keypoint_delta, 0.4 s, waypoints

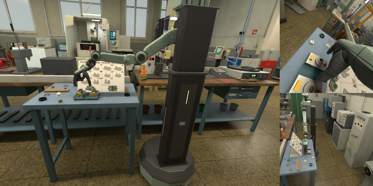R -452 348 1020, 0 100 1, -100 0 -4, 70, tips 20 -6 149, 20 114 151, 8 52 89, -13 48 80. Base. Camera 1320, 2 37 93, 100 -5 0

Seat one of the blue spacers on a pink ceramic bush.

R554483527477499516522500496t499517500i499487497m500500499r500500500 B500500500
